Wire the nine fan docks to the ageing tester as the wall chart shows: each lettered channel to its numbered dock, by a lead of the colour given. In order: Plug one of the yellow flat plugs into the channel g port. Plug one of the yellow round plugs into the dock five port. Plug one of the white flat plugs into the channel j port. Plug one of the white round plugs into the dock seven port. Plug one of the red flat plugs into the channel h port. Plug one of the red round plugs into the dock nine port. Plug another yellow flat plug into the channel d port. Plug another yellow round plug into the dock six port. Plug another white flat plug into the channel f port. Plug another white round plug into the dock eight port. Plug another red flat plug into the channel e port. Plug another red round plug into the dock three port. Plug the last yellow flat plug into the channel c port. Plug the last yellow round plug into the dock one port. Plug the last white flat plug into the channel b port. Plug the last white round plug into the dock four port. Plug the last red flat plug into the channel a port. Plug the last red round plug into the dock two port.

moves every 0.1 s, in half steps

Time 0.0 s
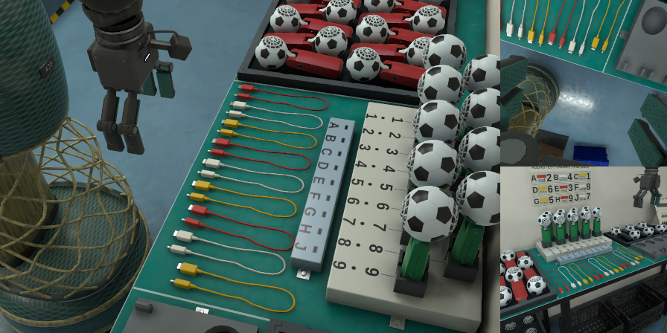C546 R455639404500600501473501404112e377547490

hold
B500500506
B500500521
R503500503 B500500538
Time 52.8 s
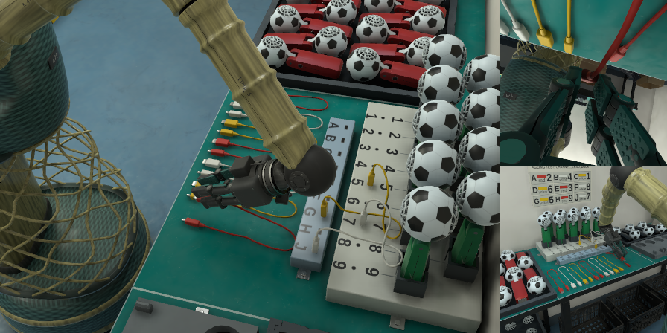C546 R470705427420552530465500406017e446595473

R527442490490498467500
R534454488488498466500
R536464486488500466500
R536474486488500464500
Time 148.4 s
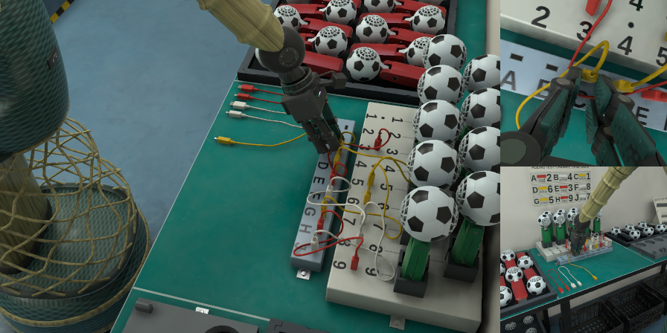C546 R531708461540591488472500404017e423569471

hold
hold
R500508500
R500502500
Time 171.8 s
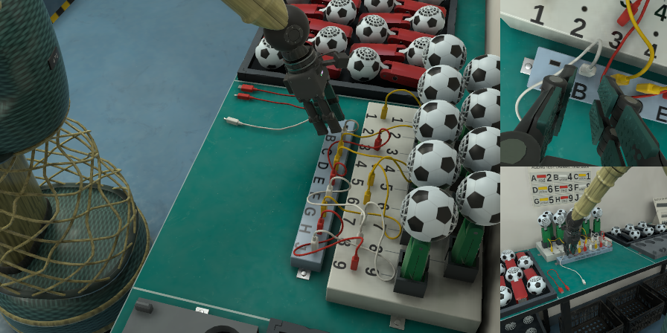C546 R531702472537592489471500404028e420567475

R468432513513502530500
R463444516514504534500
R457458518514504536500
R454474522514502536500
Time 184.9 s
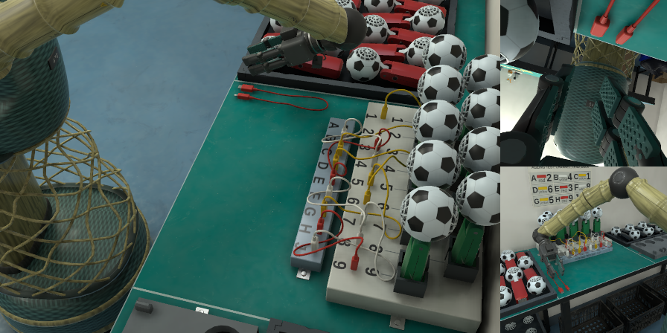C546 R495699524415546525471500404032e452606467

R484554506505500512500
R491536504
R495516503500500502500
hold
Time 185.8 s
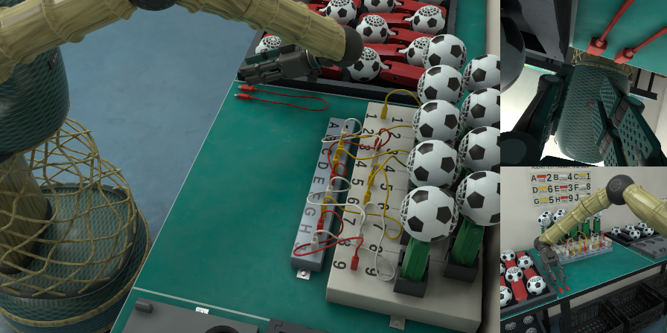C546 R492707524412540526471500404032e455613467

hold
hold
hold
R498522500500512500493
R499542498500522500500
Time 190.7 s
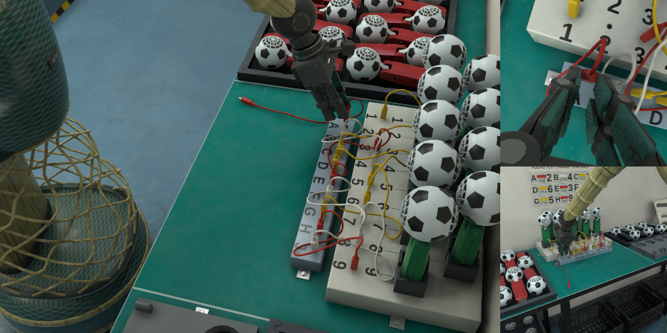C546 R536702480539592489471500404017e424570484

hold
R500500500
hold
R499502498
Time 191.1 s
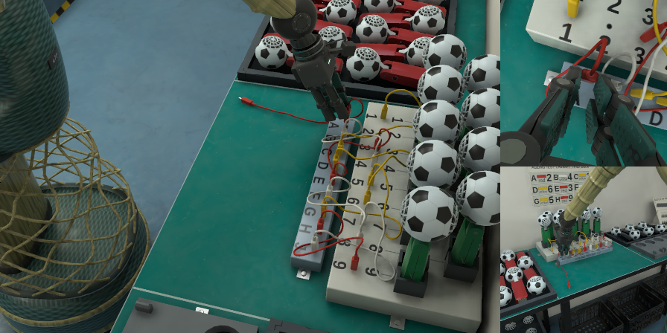C546 R537703480538592489471500404017e424570483

R499500498
hold
hold
R502506507505500497500
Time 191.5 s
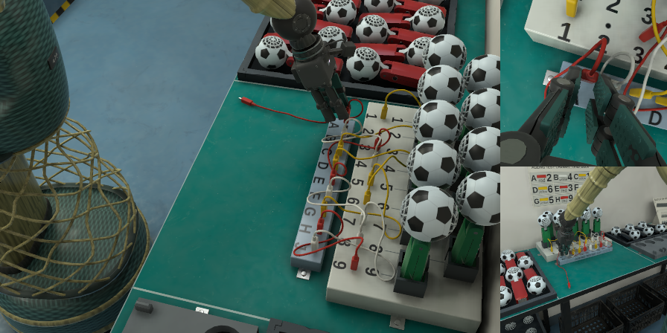C546 R537703480539592489471501404017e424570483

R504512509512500495500
R502514507
R501510502
R500508502
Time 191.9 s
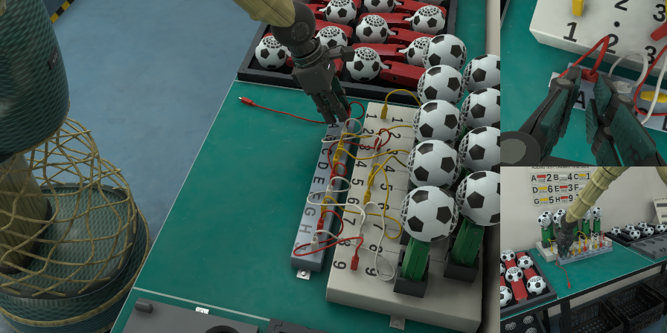C546 R537706481540591493471506404017e425571480

R500508500
R500510498
R500512500
R500514500
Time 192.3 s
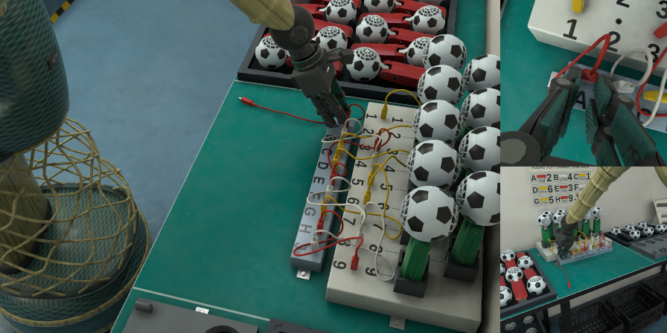C546 R537707481541591493471506404017e426572480

R500518500
R500522500501500502500
R502522500
R502522500
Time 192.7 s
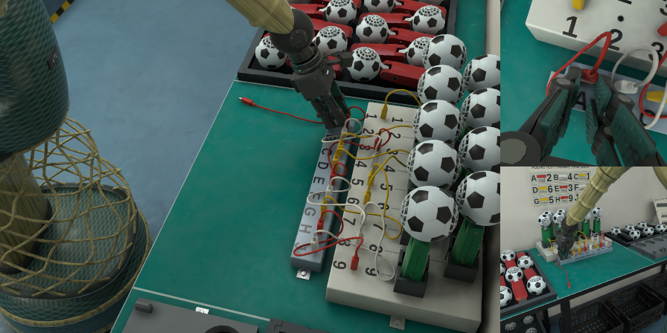C546 R537709481542591494471506404017e427572481

R501514502
R501508502
R501502502
R500498502
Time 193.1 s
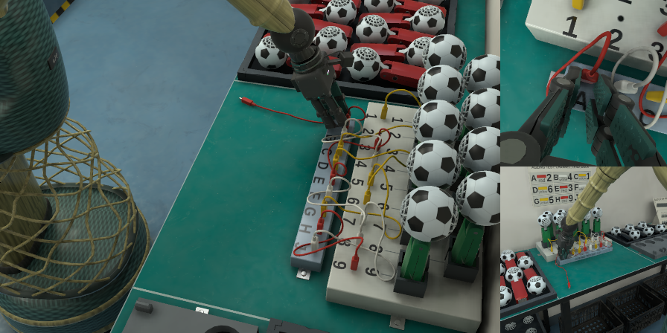C546 R537709481541591493471506404017e427572481

R500496502
hold
R500496502
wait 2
R500496502500500498510
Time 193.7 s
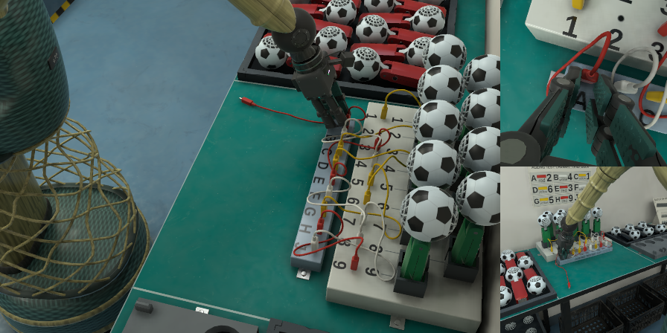C546 R537709481540591494471506404017e427572480

R500496502500500498509
hold
R499500498
R494486499
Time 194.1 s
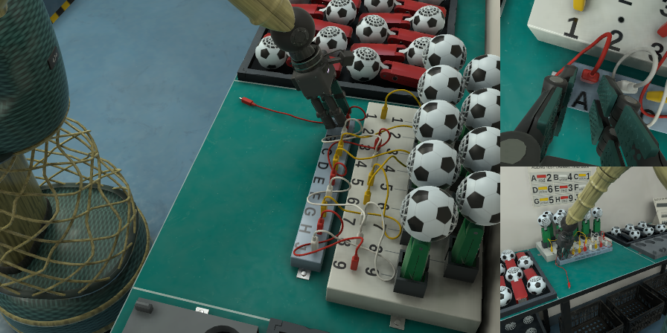C546 R537708481541591494471506404026e426572480

R483462502501500502500e474476481
R474440506503502511506e467470459
R470430505509504523500e468474435
R467436509515504530500e477484426
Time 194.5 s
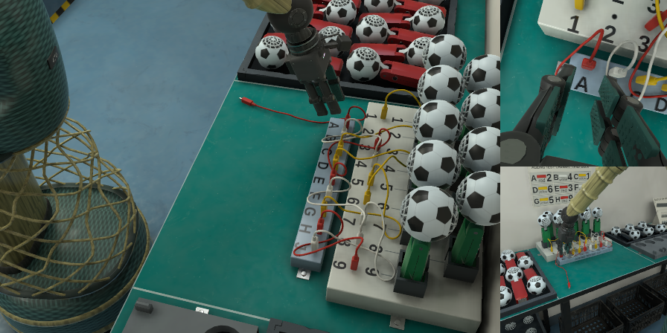C546 R532697482533594496469507405033e420567472

R463448516517504533500e485494435
R458462523516504535500
R457476527516506535500
R458488529516506535500
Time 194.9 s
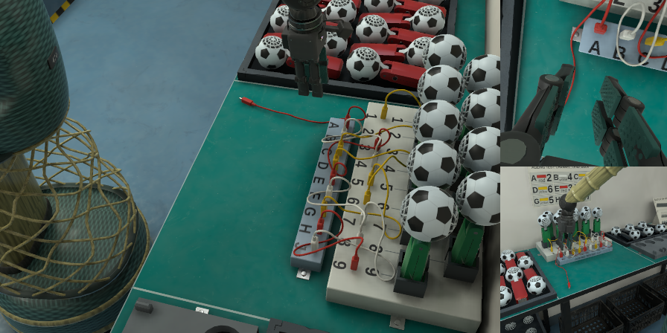C546 R523688487509599507463510407032e418566461

R460498529516504535500
R462502528516504535500
R462502528516506535500
R464502528516506535500
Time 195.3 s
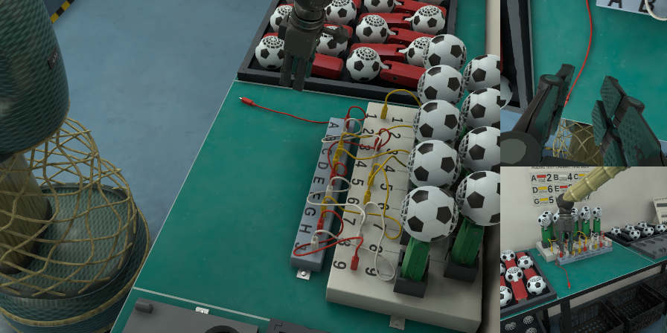C546 R515687493485597519457511410032e422571455

R465504527516504535500
R465504527517504533500
R464504528517504533500
R464504528516506535500
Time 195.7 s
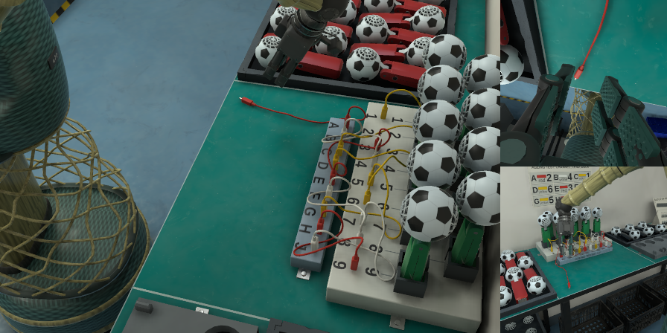C546 R507688498463588531452510413032e428577451

R464508528516506535500
R465512527516504535500e531544473
R465516525516504535500e533548473
R468526523516506535500
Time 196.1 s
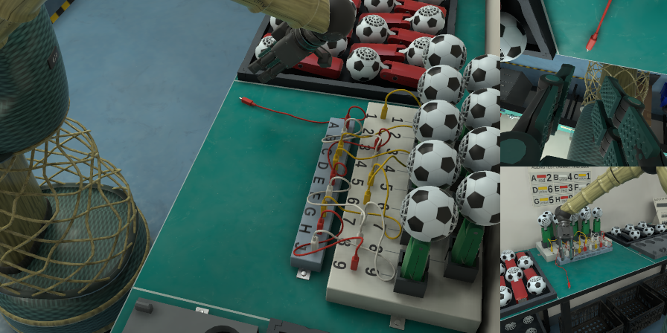C546 R500689503446574540447507416032e434586447

R470536522516506535500
R475546519517506533500
R480554516517506533500
R484556515514504528500
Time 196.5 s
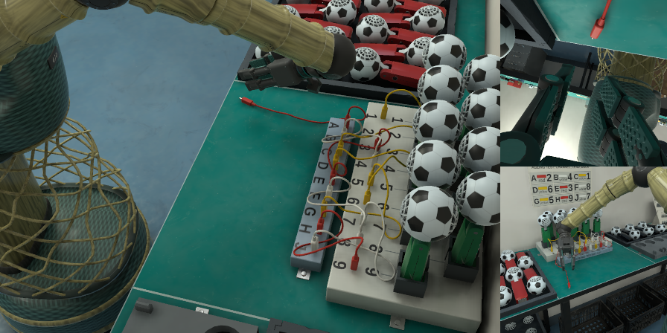C546 R494698508432552551442503419032e443599443

R487552513508502518500
R489536510504502509500
hold
hold
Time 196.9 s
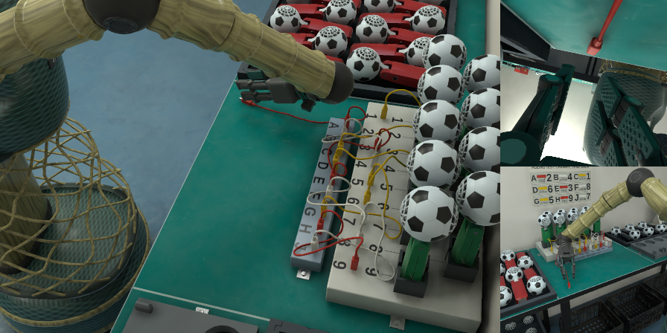C546 R491707510427541555440500420032e448607442

R500500502
hold
hold
R500520500500500500487
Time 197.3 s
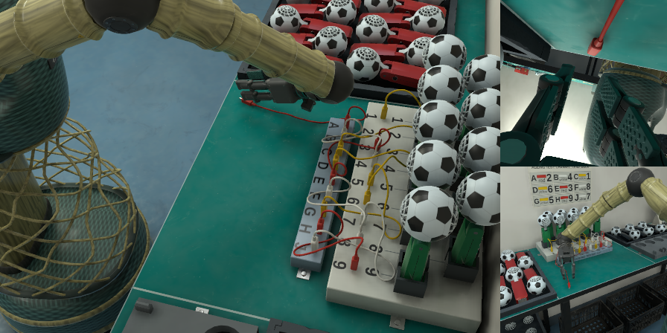C546 R491708510427541555440500420032e448607442

R500542502
R500544502
R500530500
R498514500
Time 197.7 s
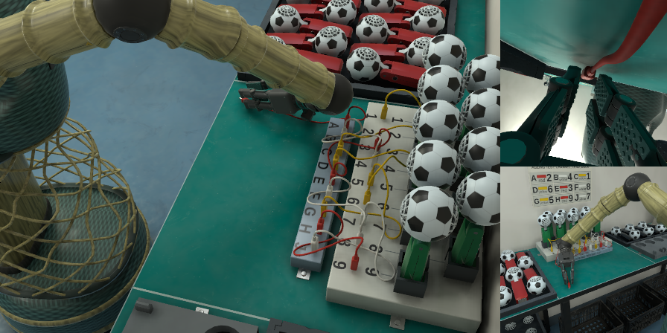C546 R491716510427541554440500420019e450612443

hold
R500502502
R500502502500500500490
R500502502500500500490
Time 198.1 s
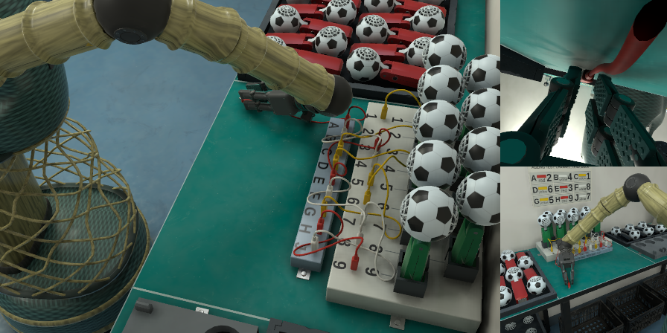C546 R491716510427541555440500420012e450613443

R500502502500500500491
R500502502500500500494
R500502502500500500494
R500502502500500500494
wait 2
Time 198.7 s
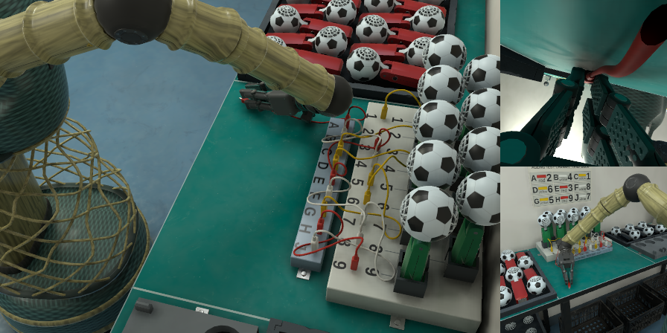C546 R491716510427540555440500420011e451613443

R504474499499500496500
R507446496496500491500
R508420494492498484500
R508408492489496479500
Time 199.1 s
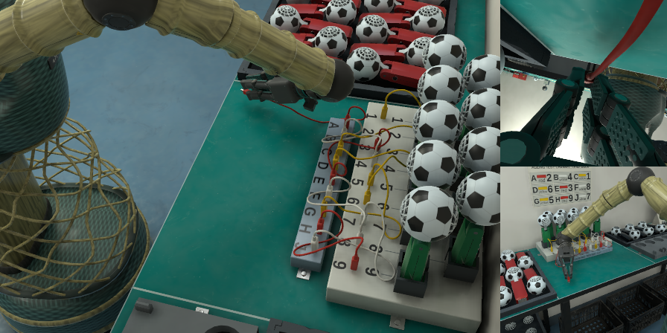C546 R493706509429547553441502420011e446604443

R513404491486494474500
R519406488484492472500
R531418481483492469500
R541434473483494469500
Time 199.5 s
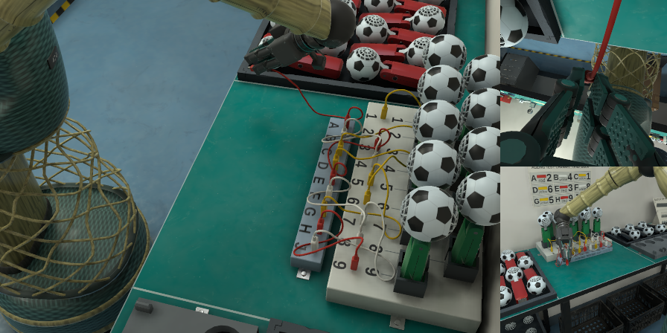C546 R497686506440567543445505416011e434585447

R549456467485494470500
R556474464485494468500
R556486464483494467500
R554492466481494467500
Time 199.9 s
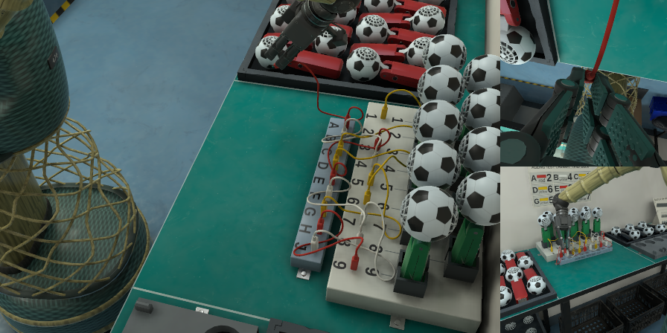C546 R509679498456584532451507413011e429578452

R554494466481494467500e486482515
R554496466483494467500e487484513
R554496466483494467500
R553498467483492467500
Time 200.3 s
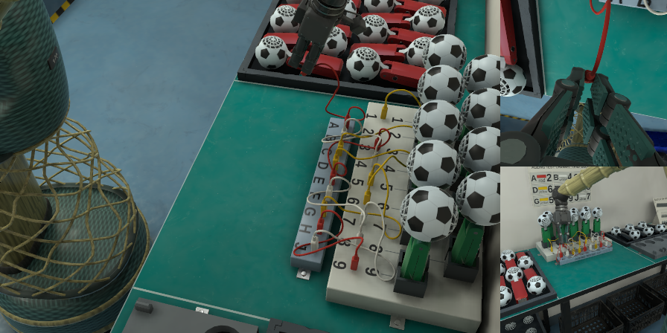C546 R521678490477595519457508410011e426575455

R553500467483492467500
R554500464483494467500
R554500462483494467500
R556502462483494467500
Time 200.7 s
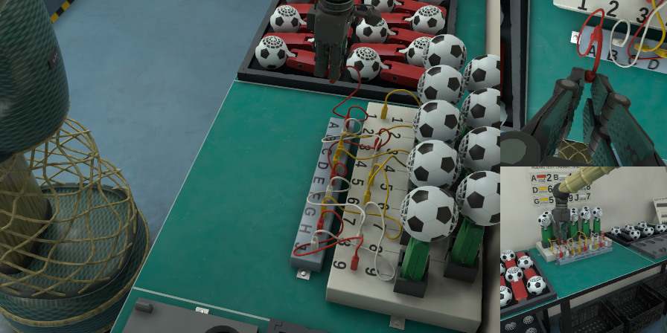C546 R533678483500600507463506407011e424572459

R559506459481494467500
R560514457481494467500
R557532460483494467500
R554552466485494468500
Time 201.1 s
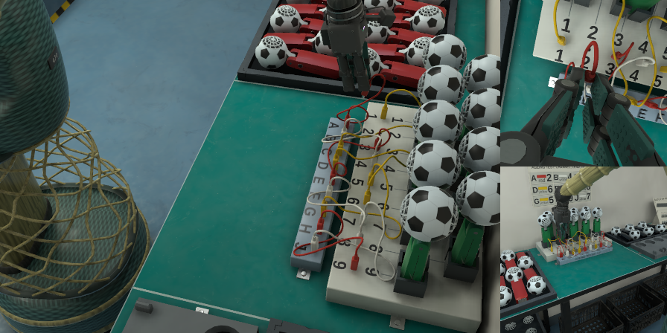C546 R545680475521598496468503405011e425572464

R539568476486496472500
R522574487491496479500e522518530
R511564497495498488500e522520520
R505552497e520520509
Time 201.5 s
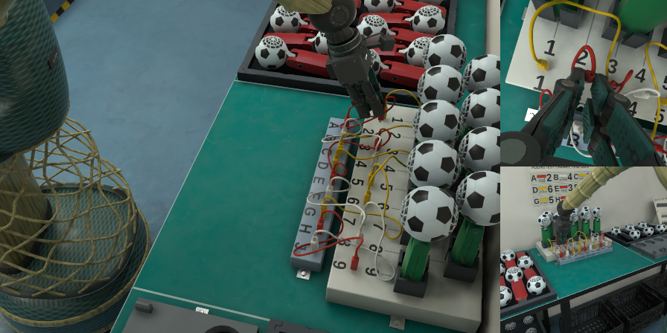C546 R552693470538592489471500404011e430576470

R502532499
hold
R497500503
hold
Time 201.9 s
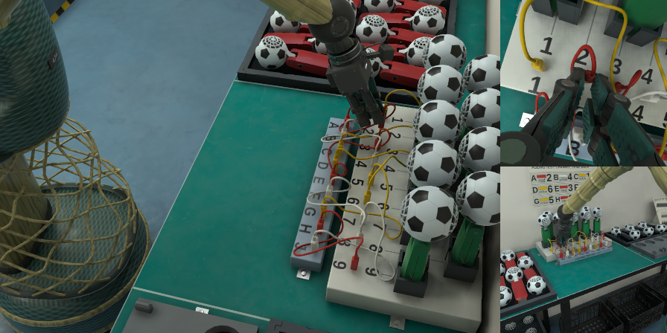C546 R553699470539591489471500404011e431577470

hold
hold
R502502507500484500500
R506506510500470500500
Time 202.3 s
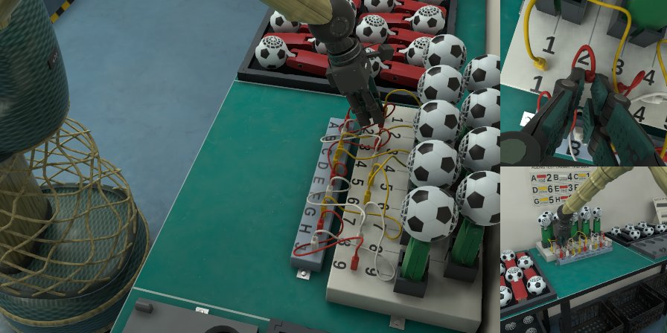C546 R553699470539591489473500404011e431578468

R503514503500472500500
R499518498500480500500
R497510497500488498500
R497502497
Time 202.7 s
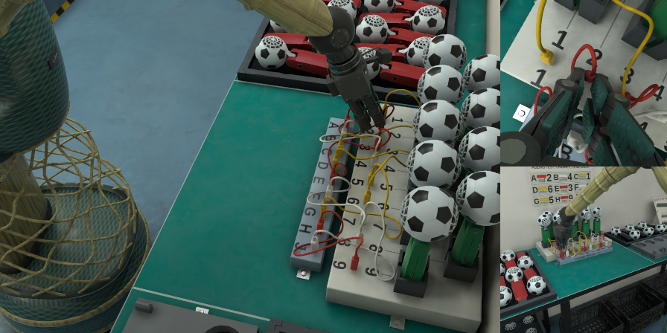C546 R554702471540591496491500400011e432580460

hold
hold
hold
hold
R500498502
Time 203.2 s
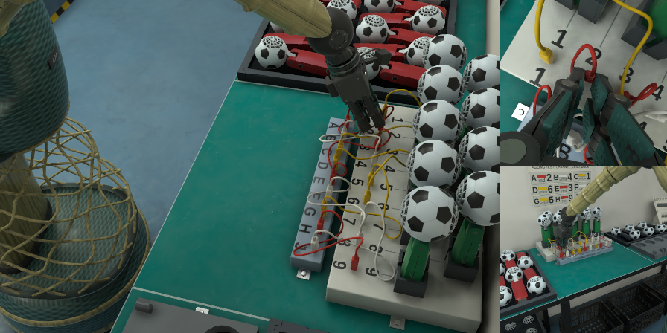C546 R553702470541591497492500400011e432579459

R501498504
hold
hold
hold
R500502502
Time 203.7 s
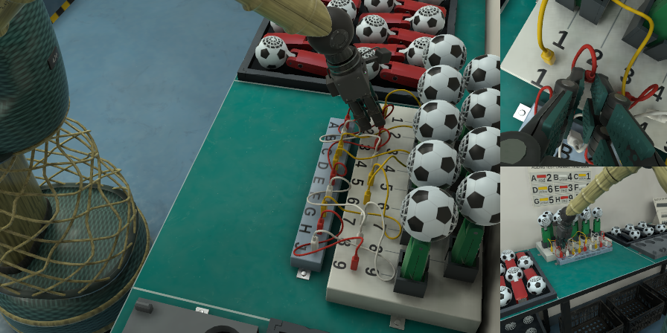C546 R553702471541591497492500400011e432579459

R500506500
R500510500
R500512500
R500514502
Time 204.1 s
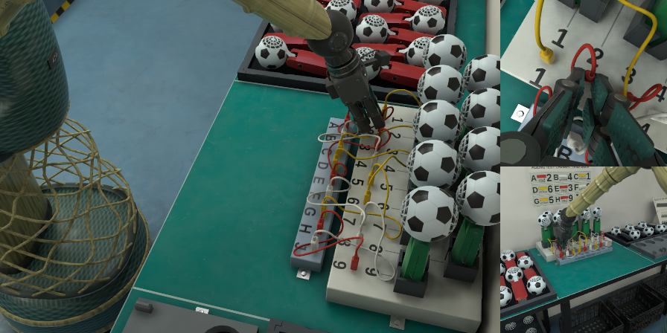C546 R553703471541591497492500400011e433580460

R500518502
R500522502
R500524502
R500524502501500504500
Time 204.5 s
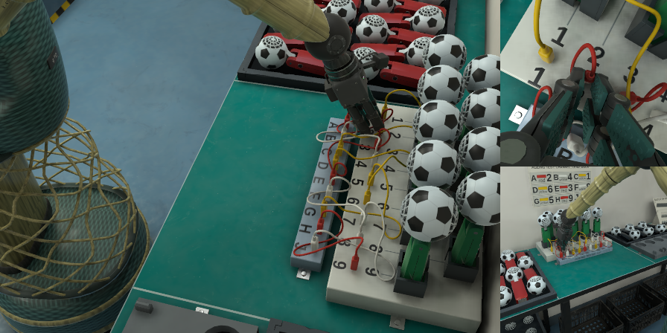C546 R553705471542591496492500400011e433580461

hold
R500508502
R500502502
R500498502
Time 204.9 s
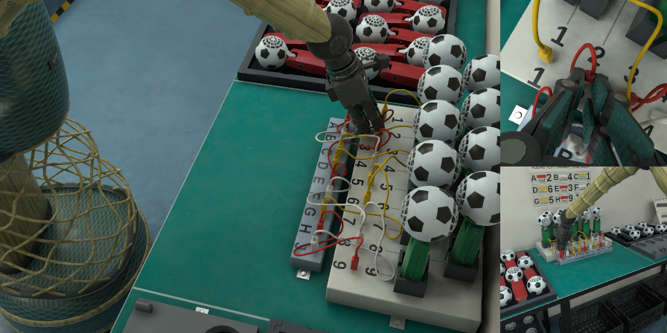C546 R553705471541591496492500400011e433581461

R500496502
hold
R498496500
hold
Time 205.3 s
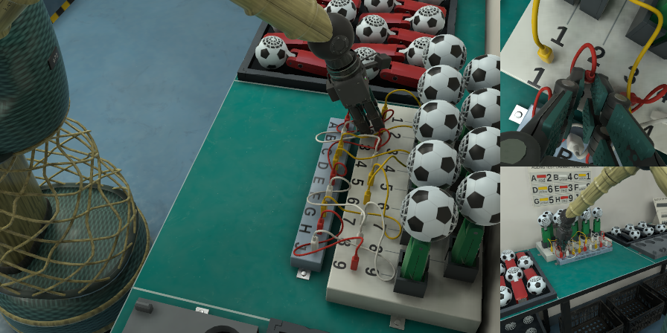C546 R553705471540591497492500400011e433581460

hold
R498496500500500500510
hold
R498498501
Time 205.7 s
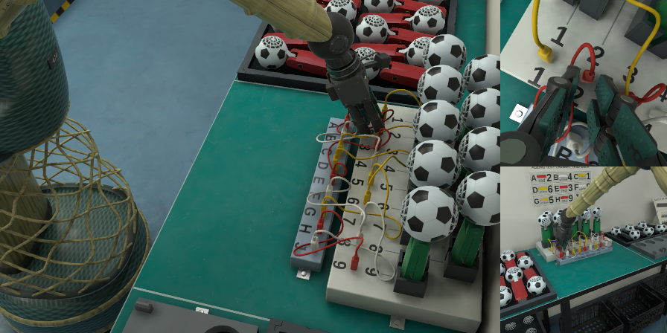C546 R553704471540591497492500400021e433581460

hold
R494488501
R483464502
R471438501500502498500
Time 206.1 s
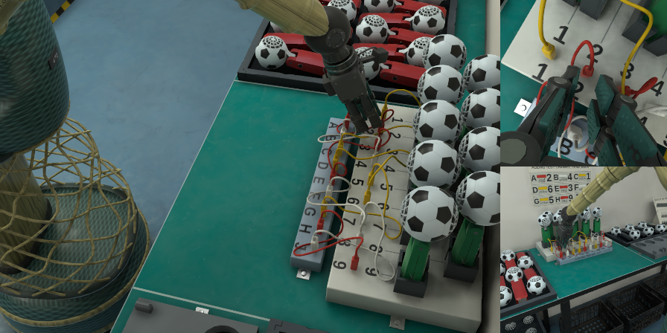C546 R552701471540591497492500400021e431578460

R461422501501504496500
R467438502500504498500e453458491
R483472502500504500500e479488468
R498498500e496508456
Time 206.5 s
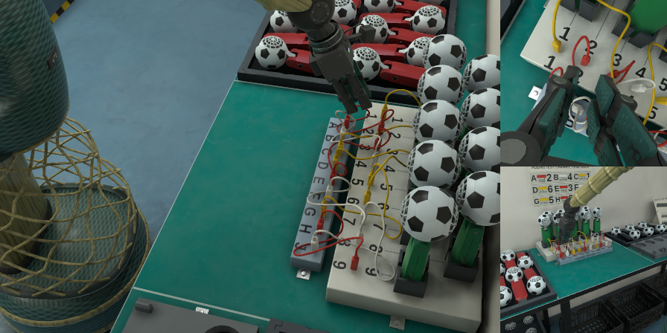C546 R545689471542590496489501401021e422570457

Re501514451
R498498500e502516447
R498496500e500516447
Re502520447
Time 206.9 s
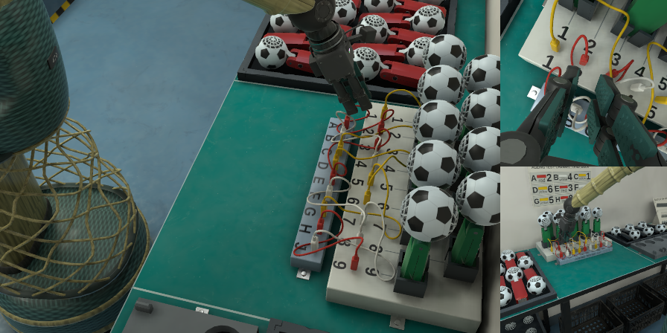C546 R545689471542591496489501401021e422573446

Re503524445
Re503526445
Re503530443
R500500500e503534443
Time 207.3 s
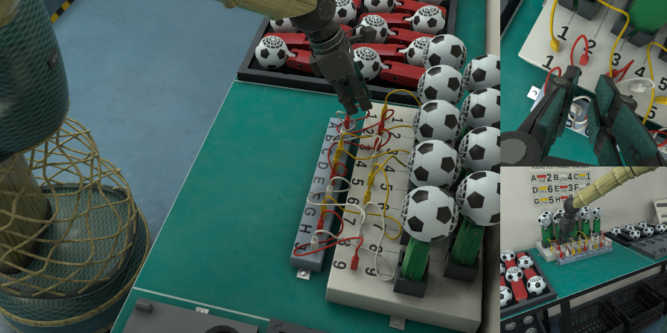C546 R545689471542591496489501401021e423579434

Re503536443
Re505538444
Re505542444
Re505546446
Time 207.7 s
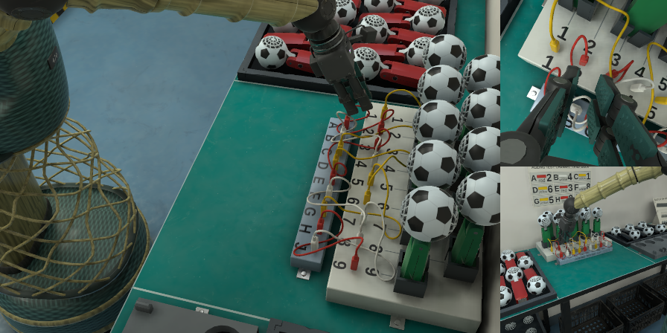C546 R545689471542591496489501401021e424587422

Re506548448
Re508550450
Re507552452
Re507556454
